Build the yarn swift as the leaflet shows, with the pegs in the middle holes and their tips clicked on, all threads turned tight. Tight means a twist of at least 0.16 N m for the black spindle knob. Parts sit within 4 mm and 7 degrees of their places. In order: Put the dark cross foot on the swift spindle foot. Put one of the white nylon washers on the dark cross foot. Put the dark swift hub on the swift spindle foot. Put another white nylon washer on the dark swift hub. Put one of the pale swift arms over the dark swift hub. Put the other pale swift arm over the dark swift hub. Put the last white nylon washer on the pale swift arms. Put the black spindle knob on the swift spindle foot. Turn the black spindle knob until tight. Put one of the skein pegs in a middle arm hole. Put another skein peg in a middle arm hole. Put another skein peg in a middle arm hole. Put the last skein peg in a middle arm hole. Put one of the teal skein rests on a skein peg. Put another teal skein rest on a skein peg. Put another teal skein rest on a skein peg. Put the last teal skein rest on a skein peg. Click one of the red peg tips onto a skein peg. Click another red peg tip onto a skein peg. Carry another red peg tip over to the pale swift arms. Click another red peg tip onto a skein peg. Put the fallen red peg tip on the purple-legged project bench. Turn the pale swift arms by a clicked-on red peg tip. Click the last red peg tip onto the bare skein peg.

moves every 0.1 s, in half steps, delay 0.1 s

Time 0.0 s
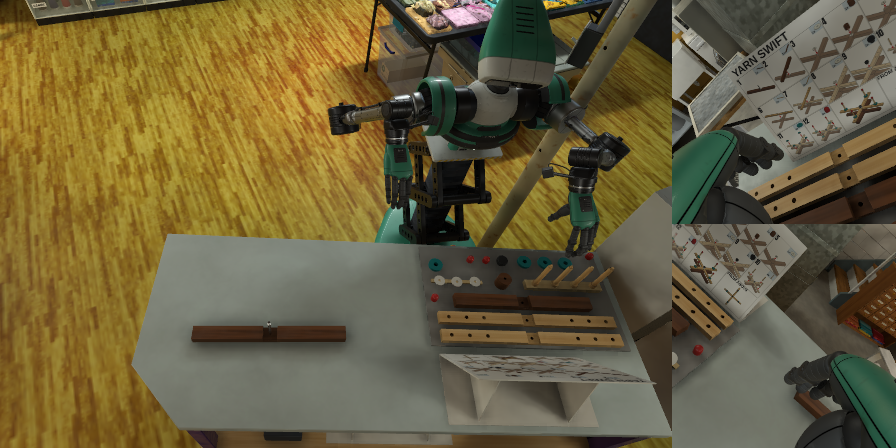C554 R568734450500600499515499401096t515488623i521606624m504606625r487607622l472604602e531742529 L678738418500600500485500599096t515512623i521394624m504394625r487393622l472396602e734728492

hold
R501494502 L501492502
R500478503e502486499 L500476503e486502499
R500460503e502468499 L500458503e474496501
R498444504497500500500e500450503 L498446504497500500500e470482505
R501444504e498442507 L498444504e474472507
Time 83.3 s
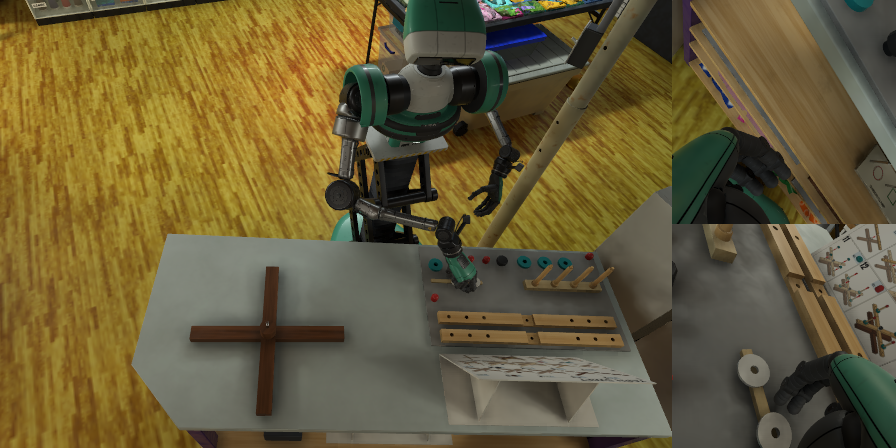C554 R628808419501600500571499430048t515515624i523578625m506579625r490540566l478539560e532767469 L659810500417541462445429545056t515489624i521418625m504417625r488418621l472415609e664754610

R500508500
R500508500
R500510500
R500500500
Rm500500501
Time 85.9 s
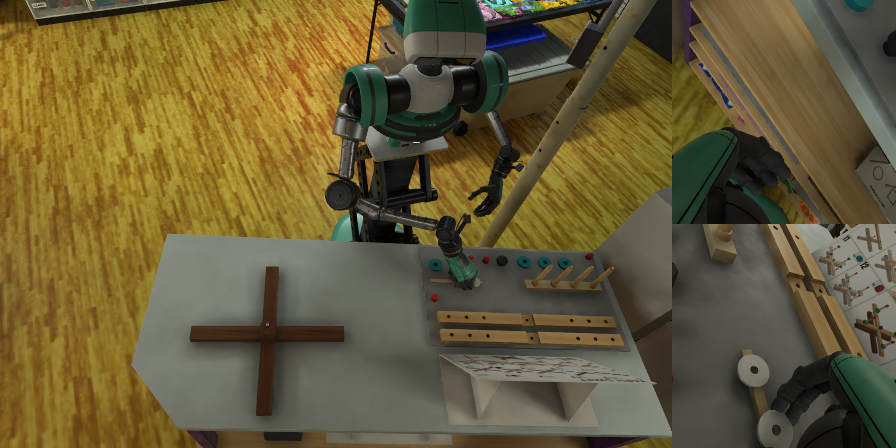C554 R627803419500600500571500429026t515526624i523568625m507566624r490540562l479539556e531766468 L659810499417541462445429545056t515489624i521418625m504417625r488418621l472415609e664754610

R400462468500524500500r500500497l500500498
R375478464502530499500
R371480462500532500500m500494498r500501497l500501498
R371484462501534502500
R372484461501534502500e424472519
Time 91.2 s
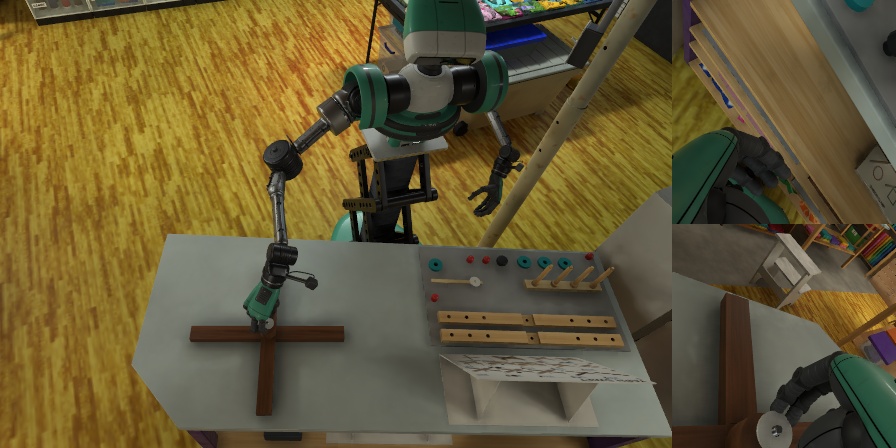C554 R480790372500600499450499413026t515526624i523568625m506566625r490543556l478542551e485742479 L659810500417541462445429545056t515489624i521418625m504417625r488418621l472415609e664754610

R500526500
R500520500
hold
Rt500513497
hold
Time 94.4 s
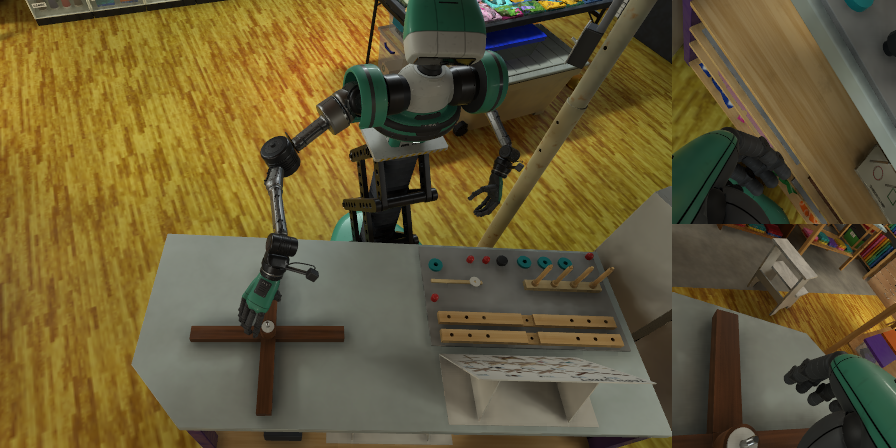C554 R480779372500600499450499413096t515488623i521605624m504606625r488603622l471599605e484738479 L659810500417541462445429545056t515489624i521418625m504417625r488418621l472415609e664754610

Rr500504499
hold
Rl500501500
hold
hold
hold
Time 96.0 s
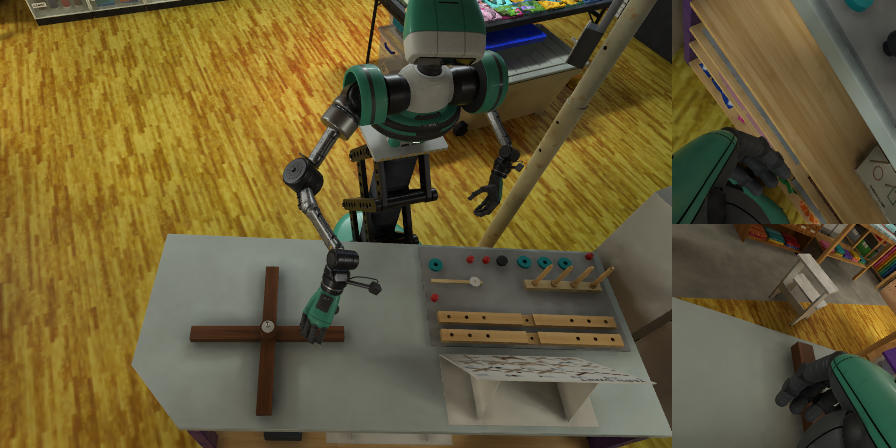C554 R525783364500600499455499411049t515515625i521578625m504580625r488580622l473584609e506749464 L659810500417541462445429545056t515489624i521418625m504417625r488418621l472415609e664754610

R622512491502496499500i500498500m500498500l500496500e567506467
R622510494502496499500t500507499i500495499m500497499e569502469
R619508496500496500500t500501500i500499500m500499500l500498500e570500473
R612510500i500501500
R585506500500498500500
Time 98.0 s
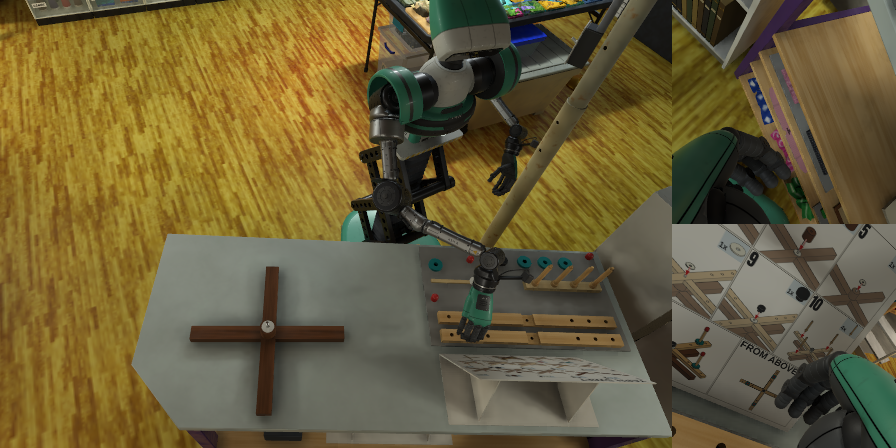C554 R637787374500600500485500401044t515518625i521576625m504576625r488577622l472579609e575750454 L688810531430541441435429528056t515489624i521418625m504417625r488418621l472415609e662754638

B496532557
B497524543
B498515527
hold
hold
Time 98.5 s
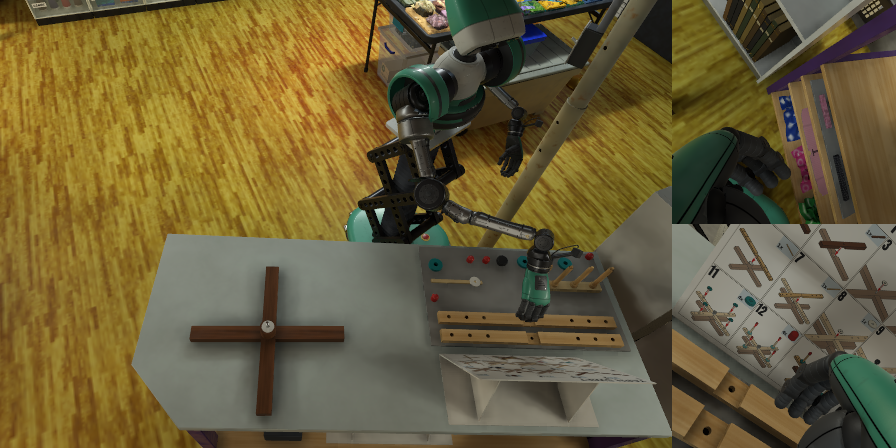C554 R669786388499600499499499400044t515518625i521576625m504576625r488577622l472579609e597750458 L699810550439540432432429519056t515489624i521418625m504417625r488418621l472415609e658754652

hold
hold
hold
hold
hold
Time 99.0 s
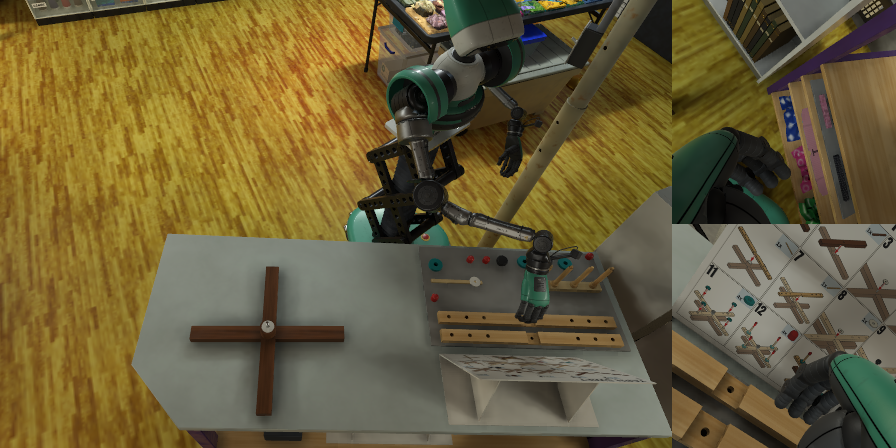C554 R668787387500600500499500400044t515518625i521576625m504576625r488577622l472579609e596750457 L698810549439541432432429519056t515489624i521418625m504417625r488418621l472415609e658754651

hold
R503520503
R507542508
R508564509
R507570508
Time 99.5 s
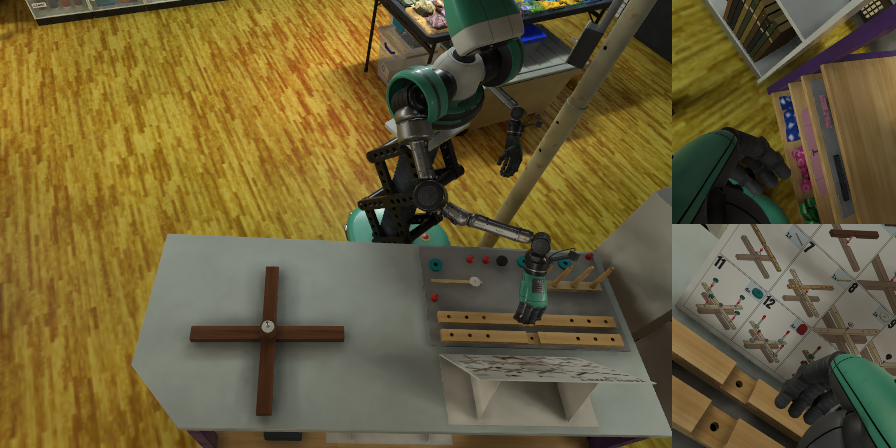C554 R669794388500600500499500400044t515518625i521576625m504576625r488577622l472579609e597752459 L698810549439541432432429519056t515489624i521418625m504417625r488418621l472415609e658754652

R502560506
R498540501
R499518498
hold
hold
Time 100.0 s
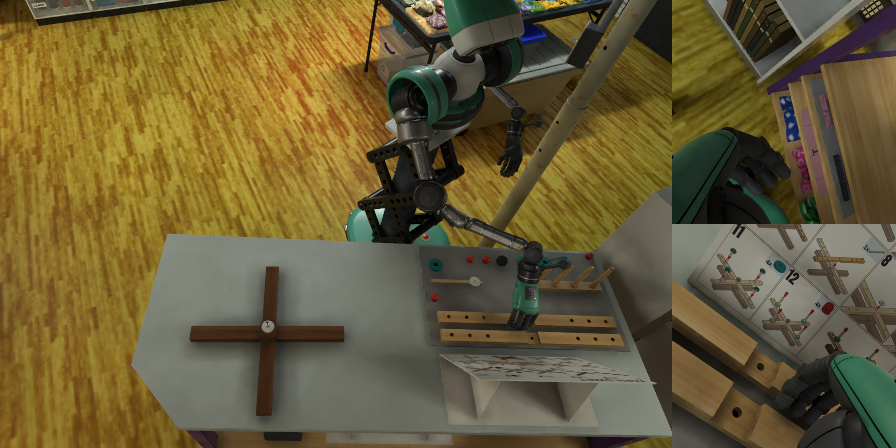C554 R669803388500600500499500400044t515518625i521576625m504576625r488577622l472579609e598754461 L698810549439541432432429519056t515489624i521418625m504417625r488418621l472415609e658754652

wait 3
R500502500
R500506500
R500510500
R500510500
R500510500
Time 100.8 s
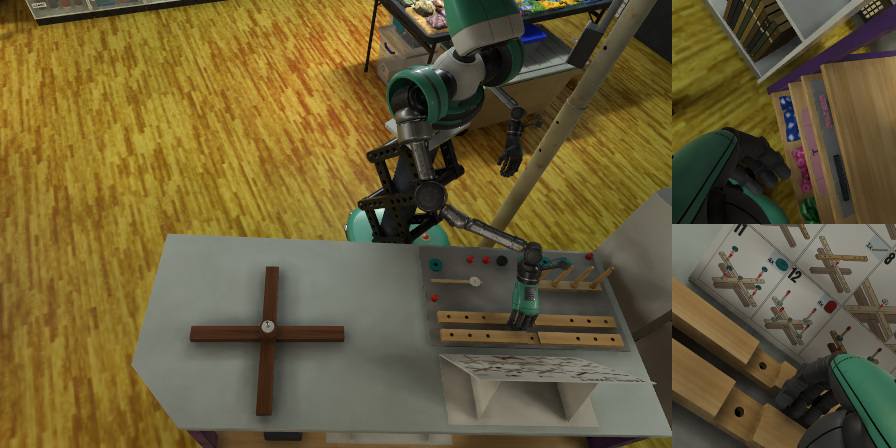C554 R669805388500600500499500400044t515518625i521576625m504576625r488577622l472579609e598755461 L698810549439541432432429519056t515489624i521418625m504417625r488418621l472415609e658754652

R500510500
R500510500
R500510500
R500508500
hold
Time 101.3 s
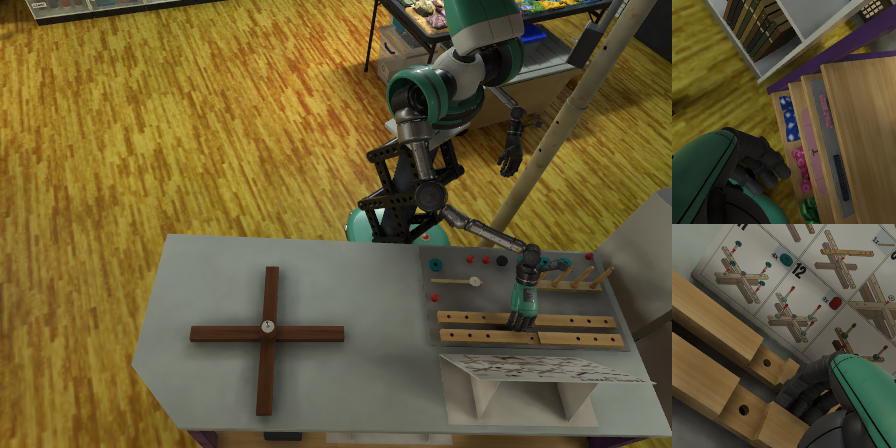C554 R670807388500600499499499400044t515518625i521576625m504577625r488577622l472579609e599755462 L698810549439541432432429519056t515489624i521418625m504417625r488418621l472415609e658754652

R500500500
hold
R499500498
hold
hold
Rm500499500
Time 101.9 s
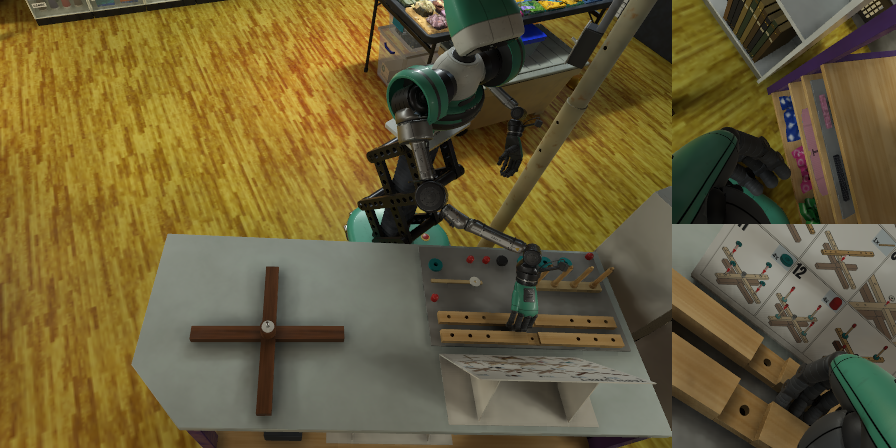C554 R670807388500600499499499400044t515518625i521576625m504577625r488577622l472579609e599755462 L698810549439541432432429519056t515489624i521418625m504417625r488418621l472415609e658754652

Rt500503500i500497500m500496500r500497500l500497500
R497504500502500499500t500505500i500495500m500495500r500495500l500495500
R497508500t500505500m500495500r500495500
R498508501503500500500t500505500i500495500m500501500r500495500l500495500
R498506501t500504500i500495500r500495500l500495500
R500500500t500501500i499500500r500495500l500495500
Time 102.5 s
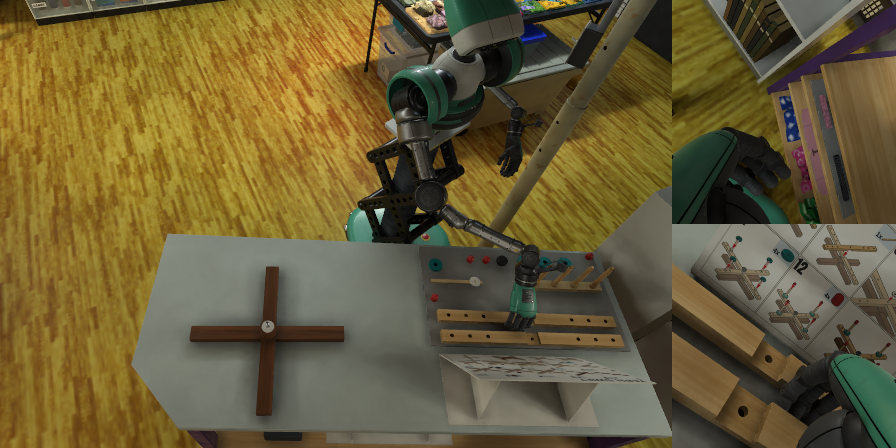C554 R669808388500600501499501400035t515523625i521571625m504573625r488571622l472572609e599755462 L698810549439541432432429519056t515489624i521418625m504417625r488418621l472415609e658754652

Rt501518495i499491498m500493498r500498499
Rt503536487i499483495m500487497r500496499
Rt506547477i500476491m500485495r500493498
Rt505544478i500475491m501488496r500493498
Rt505545478i499474491m501486496l500498500
Rt505544478r501493498
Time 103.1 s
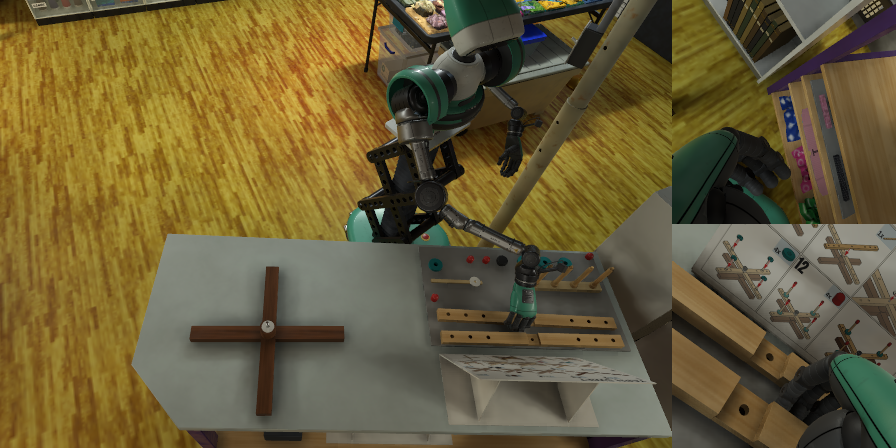C554 R669808388500600501499501400030t516526624i522570625m504571625r487570621l472569609e599755462 L698810549439541432432429519056t515489624i521418625m504417625r488418621l472415609e658754652

hold
hold
hold
hold
hold
R500496500
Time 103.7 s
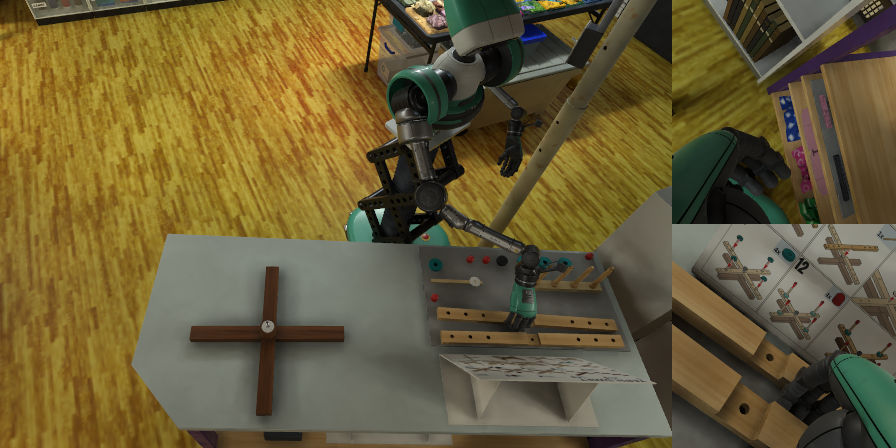C554 R669808388500600501499501400030t516526624i520571625m504571625r488570621l472567609e599755462 L698810549439541432432429519056t515489624i521418625m504417625r488418621l472415609e658754652

R500486500
R500464500
R497440497500498500500
R481420487500492500500
R463412476499486498500
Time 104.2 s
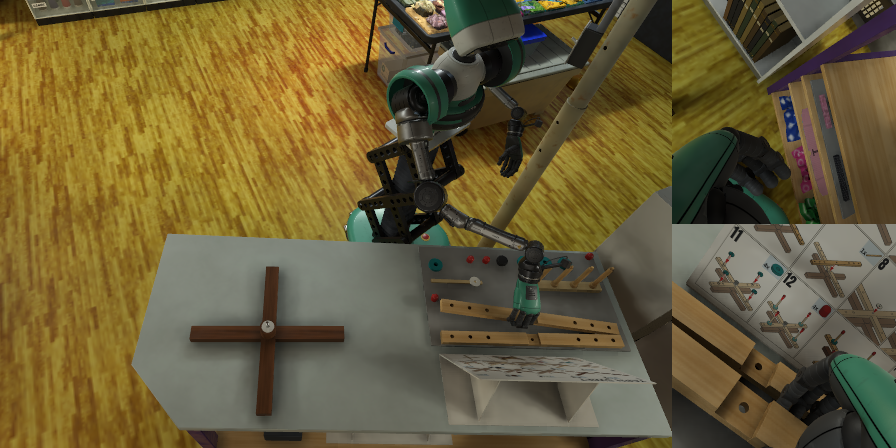C554 R669800388500600501500501400029t517526624i520571625m504570625r488569621l472567609e598754461 L699810549439541432432429519056t515489624i521418625m504417625r488418621l472415609e658754652

R447416464500482497500t501543478i500472490r500495499
R437424459502476499500
R435426456500474500500
R435426456500474500500
R438428456500476500500
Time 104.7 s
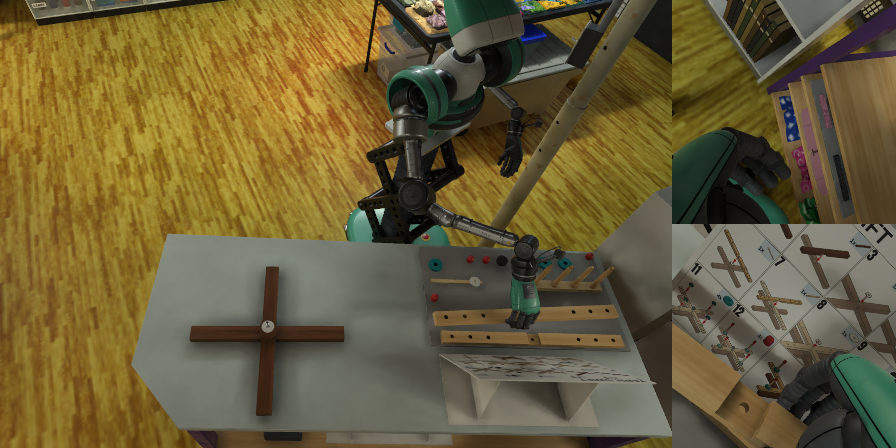C554 R653778377500600500521500402029t517526624i520571625m504570625r487569621l472567609e583747454 L698810549439541432432429519056t515489624i521418625m504417625r488418621l472415609e658754652

R442434461502478499500
R455450470500484497500
R470466481499488498500e479480492
R485484492
Rt501543479m501486495r501494499
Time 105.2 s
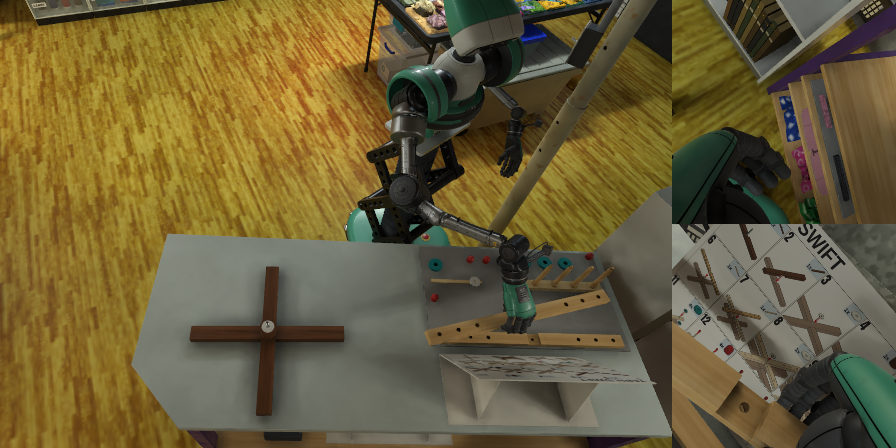C554 R643767370500600500534500406029t517526624i520571625m504570625r487569621l472567609e578742452 L698810549439541432432429519056t515489624i521418625m504417625r488418621l472415609e658754652

hold
hold
hold
hold
R501498502
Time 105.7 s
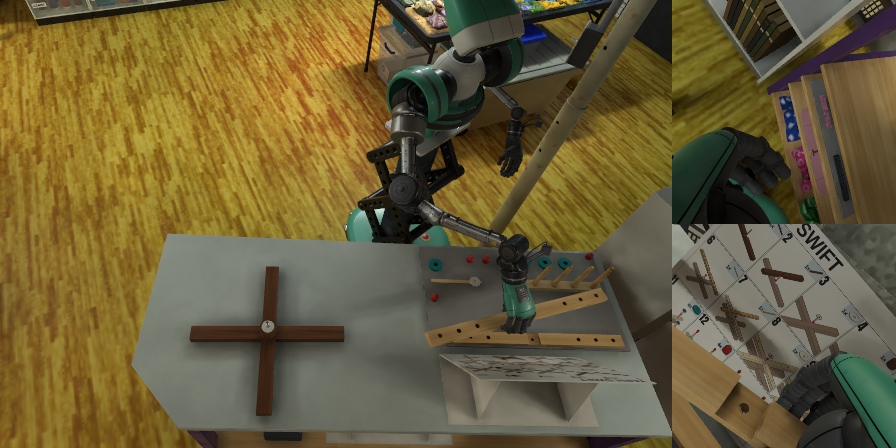C554 R643767370500600500534500406029t516526624i520571625m504570625r487570621l472567609e577741451 L698810549439541432432429519056t515489624i521418625m504417625r488418621l472415609e658754652

Rt500543479m500486495
R500498503
hold
hold
hold
B500497496
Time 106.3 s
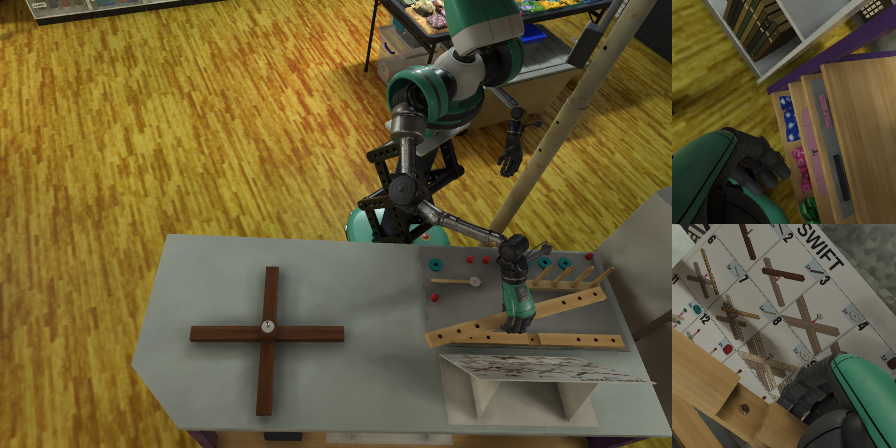C554 R643767370500600500534500406029t515526624i520571625m503570625r487570622l472567609e577742452 L698810549439541432432429519056t515489624i521418625m504417625r488418621l472415609e658754652

B499491486
R499498498 B498482471
B497472456
B496464443
B494457434
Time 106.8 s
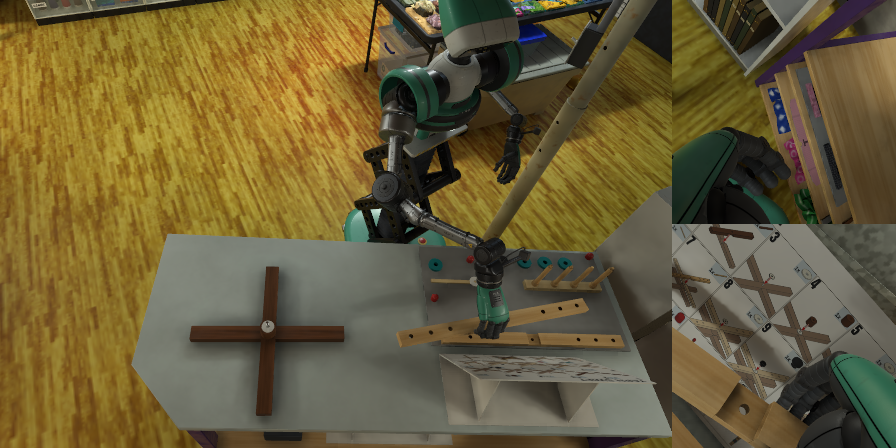C554 R613767363500600500523500403029t515526624i520571625m503570625r487570622l472567609e556741451 L688810534431540440435429527056t515489624i521418625m504417625r488418621l472415609e660754641

B493453427
R497496503500500497500 B493451423
B493452422
B493453424
B494456430
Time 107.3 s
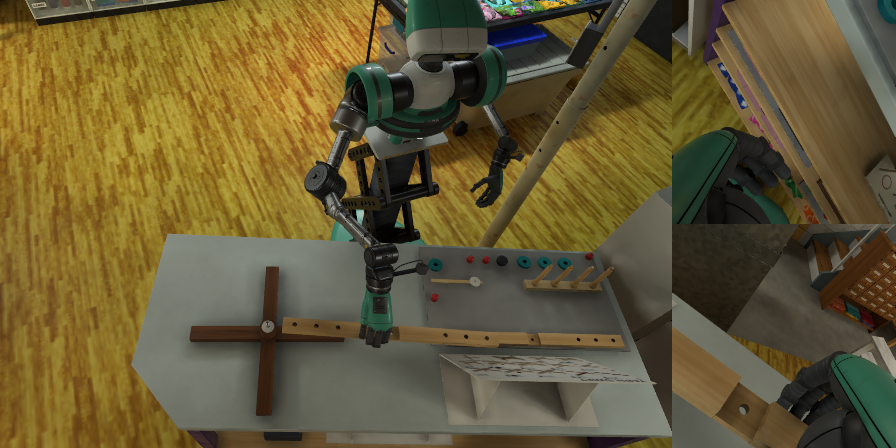C554 R538767360501600500496500400029t515526624i520571625m503570625r487570622l472567609e508742460 L657810505418541460444429543056t515489624i521418625m504417625r488418621l472415609e658754615

B495461439
B496469450
B497477463
Rt500543479 B499487478
R510494502
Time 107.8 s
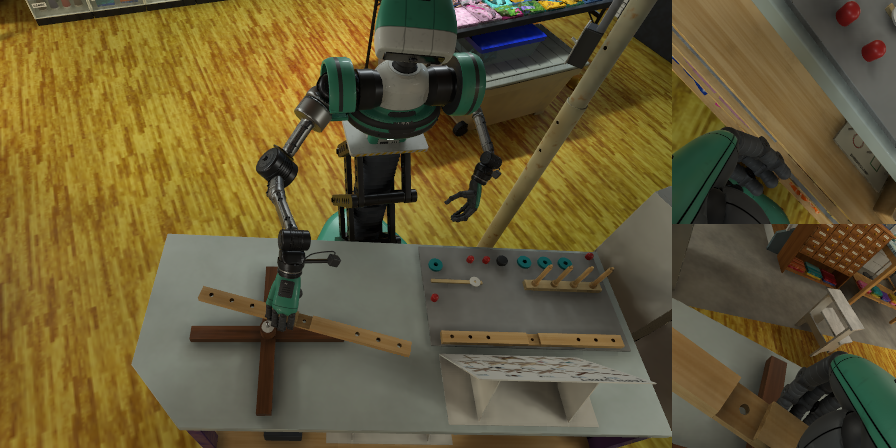C554 R494767368501600500480500402029t515526624i520571625m503570625r487570622l472567609e480742472 L634809492413541474451430552056t515489624i521418625m504417625r488418621l472415609e654754600

hold
hold
hold
R496498501500500500500
hold
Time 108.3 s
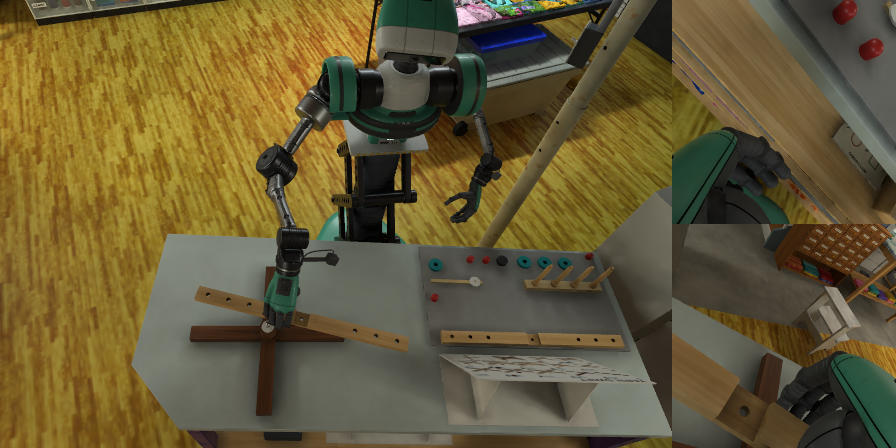C554 R495767368501600500480500402030t514526624i520571625m503571625r487571622l472567609e481742472 L635810492412541474452429552056t515489624i521418625m504417625r488418621l472415609e654754600

hold
hold
R481510506499494498500
R455524510497486497500
R428538515497480497500
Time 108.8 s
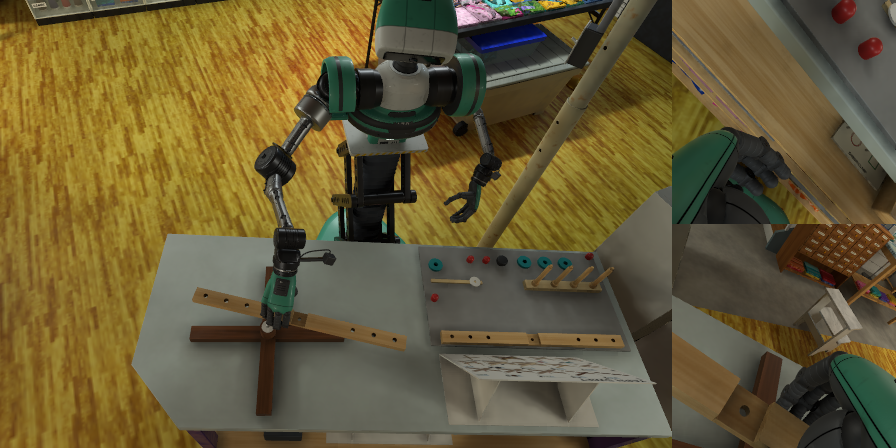C554 R491770369501600500484500401030t514526624i520570625m503571625r487571622l472567609e478742474 L635810492412541474452429552056t515489624i521418625m504417625r488418621l472415609e654754600

R417544517496476495500
R414548520496476495500
R422546518496478495500
R448538511497486497500
R476532506497494497500
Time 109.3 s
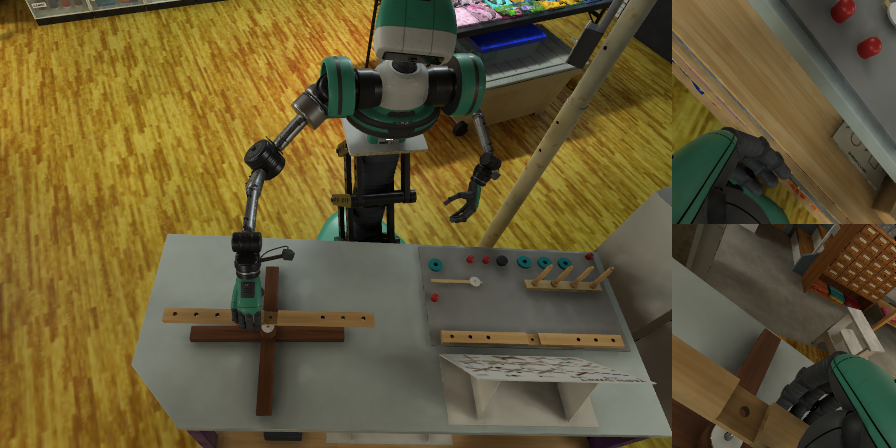C554 R473781372504600497502497400030t513526624i520570625m503571625r487571622l472567609e472744480 L635810492413541474452429552056t515489624i521418625m504417625r488418621l472415609e654754600

R496518501499498498500
R500506500t503543479m501485494
hold
hold
R501498502
R503500500500504500500
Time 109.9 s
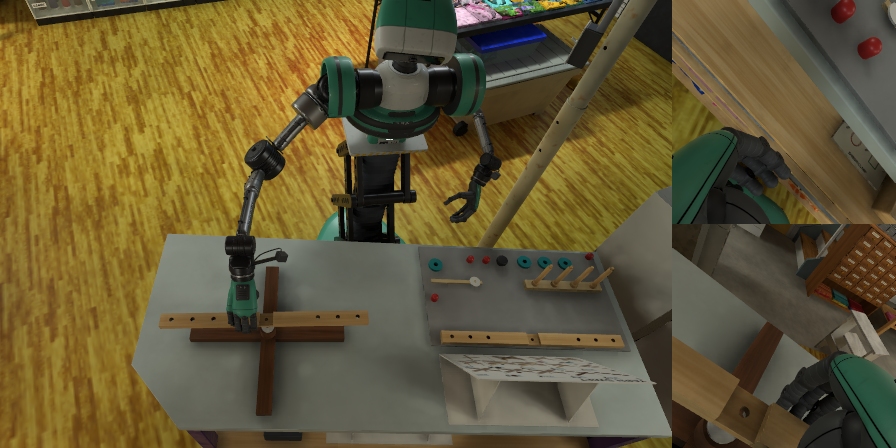C554 R471784372505600497504497400030t513526624i520570625m503571625r487571622l472567609e472745481 L635810492413541474452429552056t515489624i521418625m504417625r488418621l472415609e654754600

R502504499
R502508499
R500508500
R500508500
R500508500t504543479r500492498
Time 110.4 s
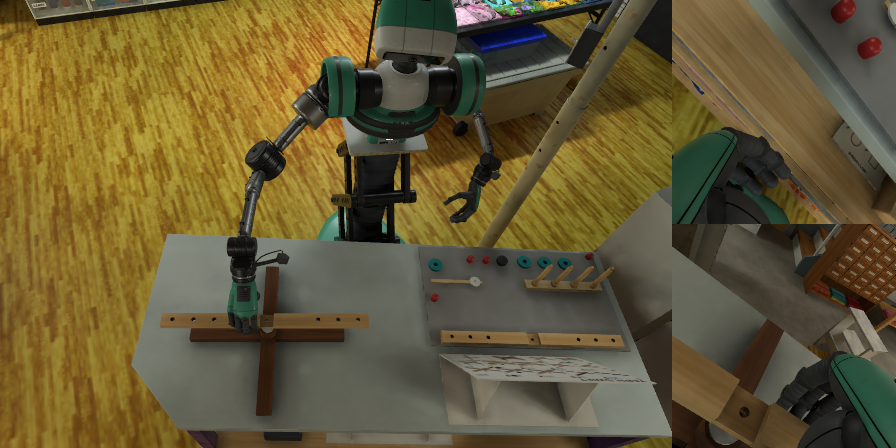C554 R471786372505600497502497400030t513526624i520570625m503571625r487571622l472567609e472746481 L635810492413541474452429552056t515489624i521418625m504417625r488418621l472415609e654754600

R501510502
R501506502
R501502502
hold
hold
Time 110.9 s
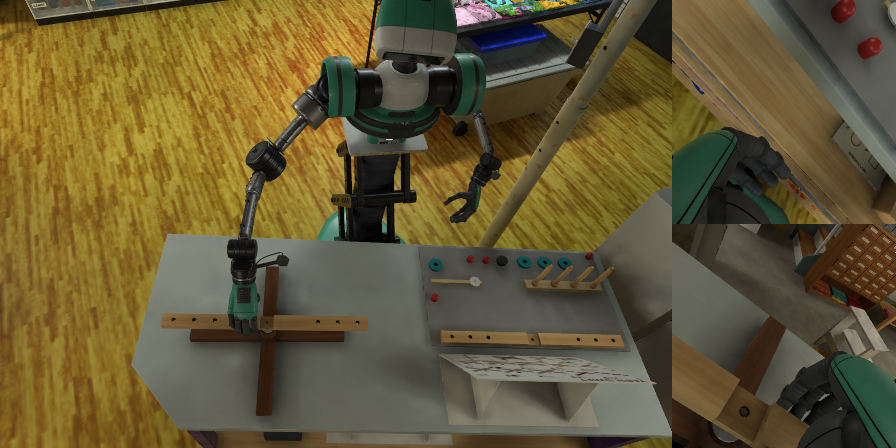C554 R471788372505600497502497400030t514526624i520570625m503571625r487571622l472567609e472746481 L635810492413541474452429552056t515489624i521418625m504417625r488418621l472415609e654754600

hold
R500508500
R500520500
R501524502
R500518500
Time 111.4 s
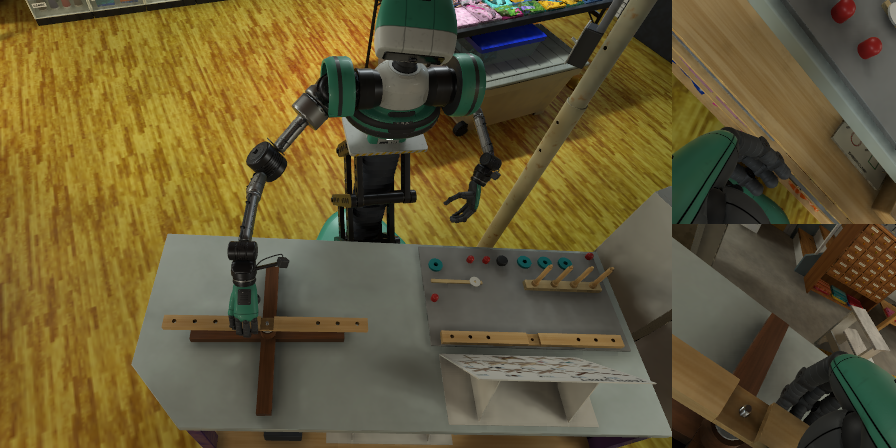C554 R471791372505600497502497400030t514526624i520570625m503571625r487571622l472567609e473747481 L635810492413541474452429552056t515489624i521418625m504417625r488418621l472415609e654754600

R500508500
hold
hold
Rt501523493i501486497m501492498r500496499 L512484474498506491500t500499500r500503500l500503500
Rt500499500i500499500m500499500r500500501 L523466445497512481500t500489499i500506500m500503500
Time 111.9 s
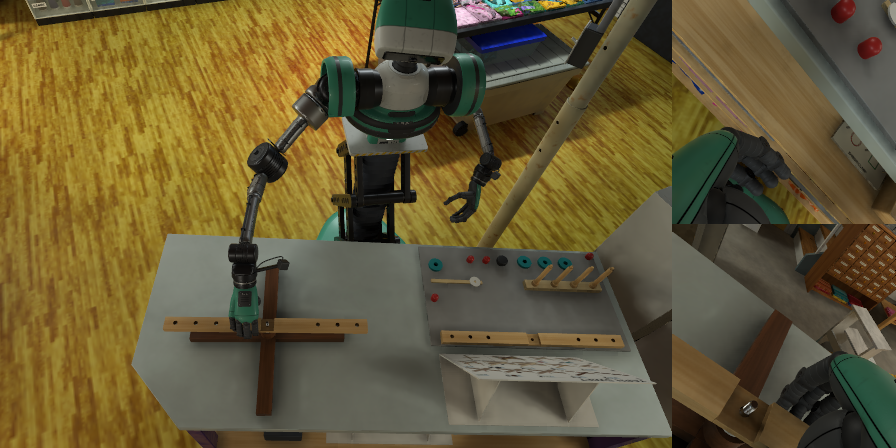C554 R471793372505600497502497400030t514526624i520570625m503571625r487571622l472567609e473747481 L635810492413541474452429552056t515489624i521418625m504417625r488418621l472415609e654754600

Ri500501500m500501500r500501500l500501500 L535446416495520473500t500498500i500502500m500502500r500502500l500501500
Rt499499500i499502500m500502500r500502500l500502500 L542438399495522467500t500492500i500505500m500503500l500501500
Rt500500499i500502500m500503500r500503499l500503500 L547432392494524463500t500503500i500499500
R500498500t500499500i500503500m500503500r500503500l500504500 L547432392494524463500t500502500
R498496501t501490500i500508500m500508500r500508500l500512500 L548432394492524464500i500499500
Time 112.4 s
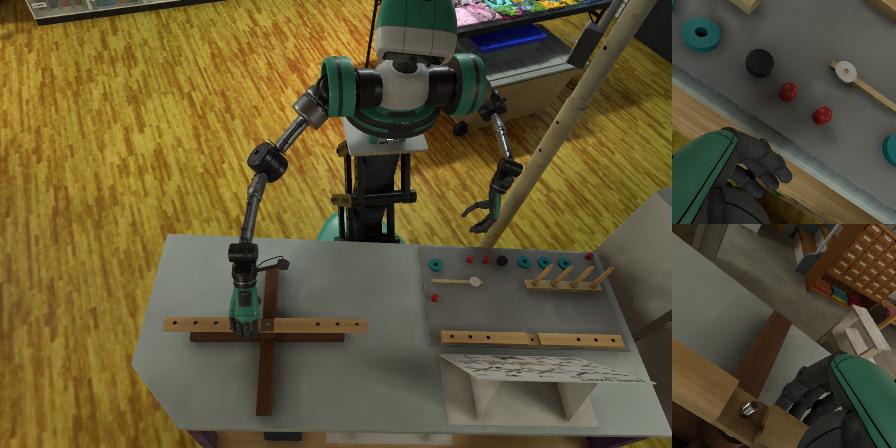C554 R472793372505600497502497400036t514523624i520573626m503574625r487574621l472570609e473747481 L647795467425565489445448565048t515484624i521421625m504421625r488420621l472418609e678759573

R498490501t501488500i501510500m500510500r501510500l501511500 L548432394492524464500
R501468504500502497500t501491500i501507500m501507500r501507500l501509500 L551432397492524464500
R506442510495504491500i501502500m501502500l500506500 L553430397491524463500
R515422529488512474500 L558430399491524463500
R526416551480518456500l500502500 L557432402492524464500
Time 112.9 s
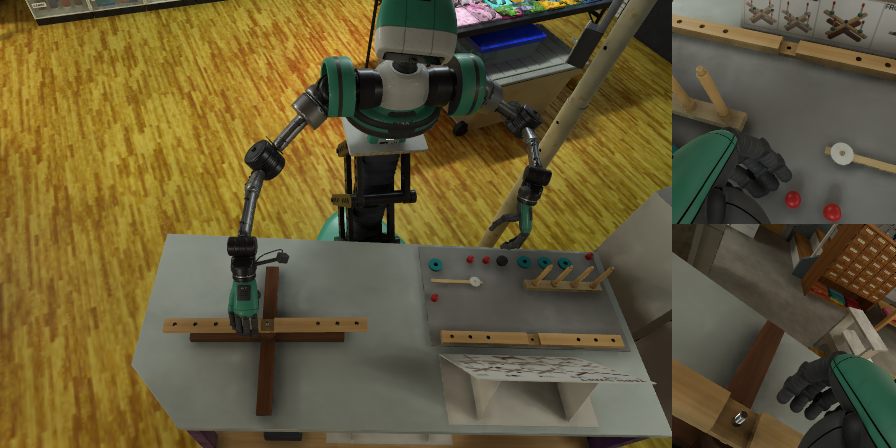C554 R472784373509599494500494400055t515512624i521582626m504582625r488582622l473583609e471746483 L660780443445584499447467578049t515485624i521421625m504421625r488420621l472418609e692750549

R533412564477520443500e437500598 L557432404491524465500
R538410568477520440500e447500600 L558432406491524465500
R541406568478520439500e464508595 L563434405491524465500
R545406567478518439500e487530588 L566438405492524464500
R545404567478518439500e509548577 L568452405491526463500
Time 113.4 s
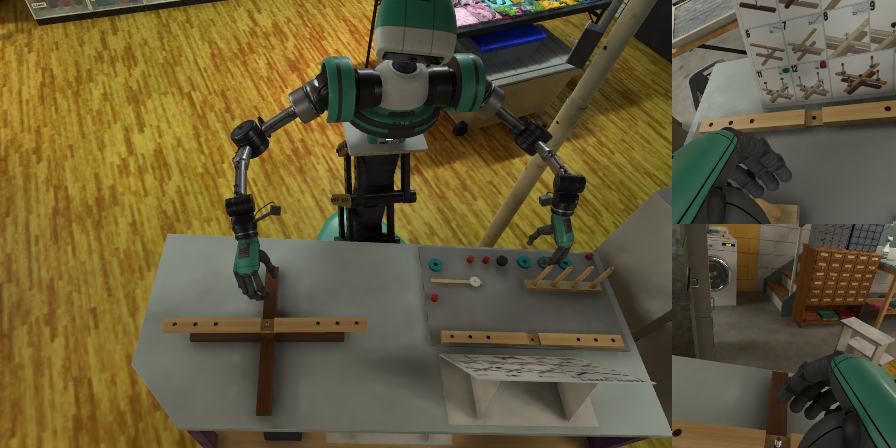C554 R483761388550581471476481405055t515512624i521582626m504582625r488582622l473584609e458747505 L677764420474596503458486590049t515485624i521421625m504421625r488420621l472418609e691745522

R544406568481516439500e527562567 L568476408491526463500
R542404569484514439500 L554524426492520470500
R542406569485510441500 L536568447494514478500
R545404570487508442500 L517578471495508488500
R547406568487506442500 L504562489
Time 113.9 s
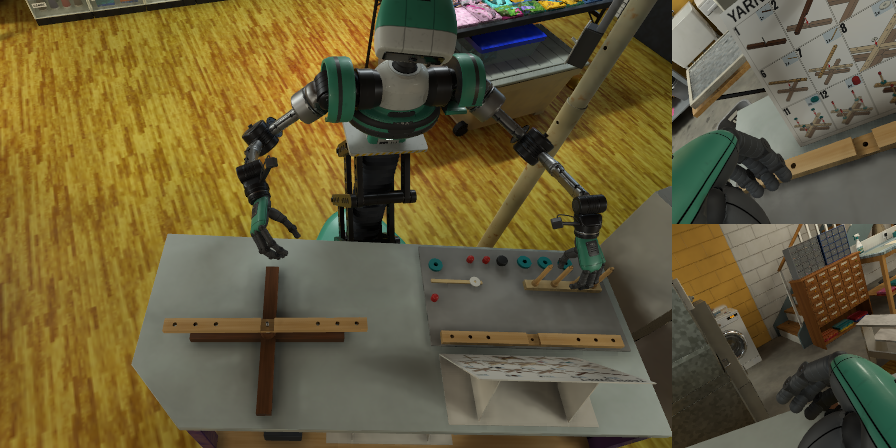C554 R495735405578542453455485412055t515512624i521582626m504582625r488582622l473584609e463761522 L693768402499600502472498596049t515485624i521421625m504421625r488420621l472418609e685740507

R546408564488502444500 L497534497
R542414559489498448500
R532434546493498461500
R522456528496498474500
R511478512498498486500
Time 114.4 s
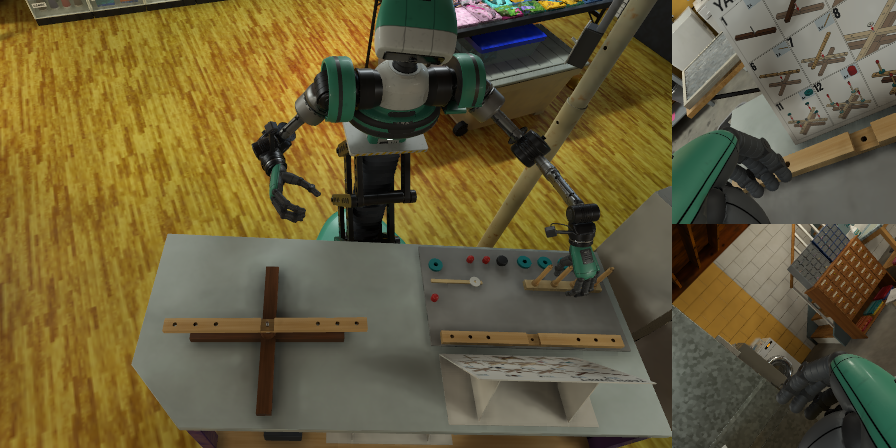C554 R505713420587503450450499413055t515512624i521581626m504582625r488582622l473584609e475772527 L693774401500600500473500596049t515485624i521421625m504421625r488420621l472418609e684743507

R504492505
hold
hold
B500500499
B500505490
B500514474
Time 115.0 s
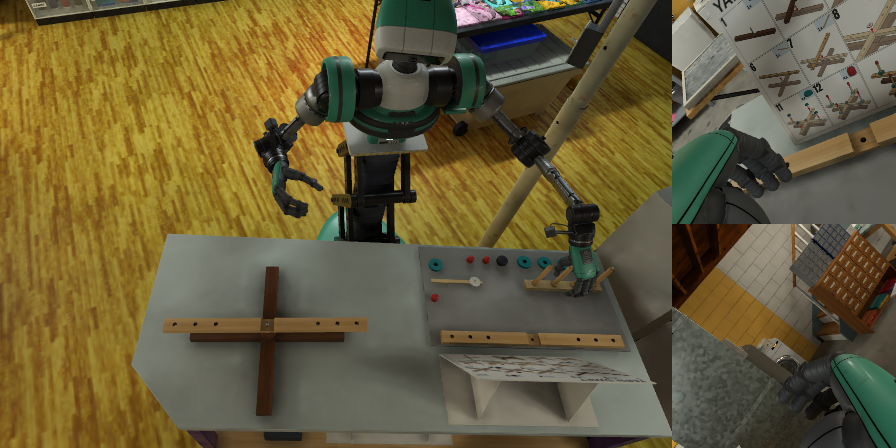C554 R505712421587500450450500413055t515512624i521581626m504582625r488582622l473584609e475772528 L692774400500600500473500596049t515485624i521421625m504421625r488420621l472418609e684743507

B501524455
B501531442
B501534435
B501534435
R497500500 B502530442
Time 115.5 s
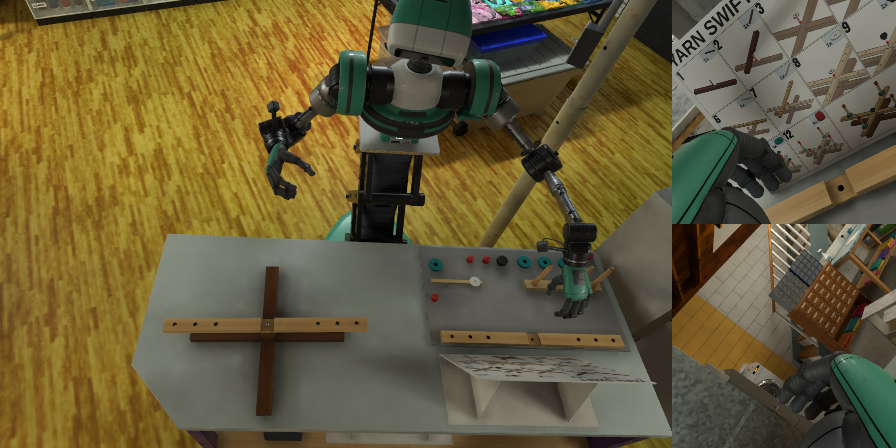C554 R499712436577500436436499423055t515512624i521581626m504582625r488582622l473584609e486772544 L679774383500600500491500600049t515485624i521421625m504421625r488420621l472418609e689743491

B501523455
B500513473
hold
hold
hold
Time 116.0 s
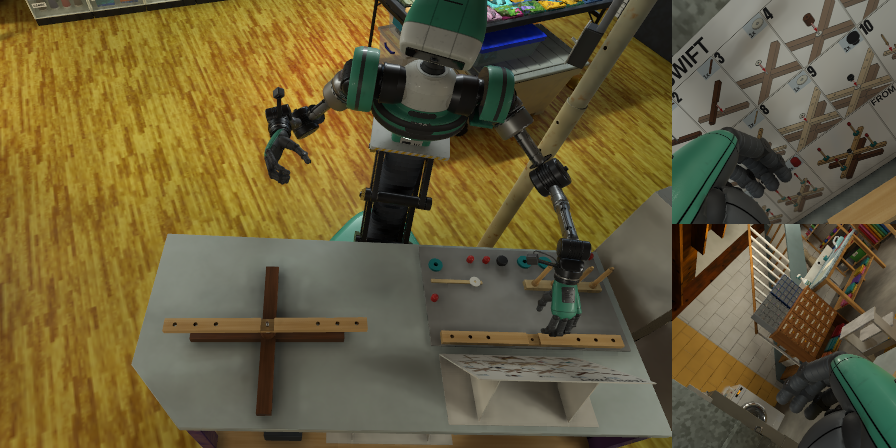C554 R496712446569500428428500431055t515512624i521581626m504582625r488582622l473584609e497772557 L669774373500600500502500600049t515485624i521421625m504421625r488420621l472418609e691743477

hold
hold
hold
hold
hold
